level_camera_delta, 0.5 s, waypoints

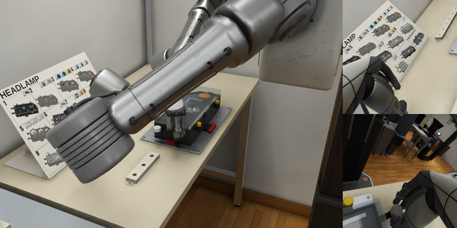R 15 612 1038, 0 100 0, 24 0 -97, 23, tips 15 29 134, 26 68 136, 7 69 135, -11 44 71. L -204 551 896, 0 100 0, 59 0 -81, 13, tips 16 -30 122, 18 -72 123, 7 -47 80, -11 -44 71. Base. Camera 694, 0 47 88, 100 1 0

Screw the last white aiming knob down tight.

R501500502500508499478t502525492i498486495m500489495r500500494 L501499501500500500499t500500500i500500500m500500499r500500500 B500500500
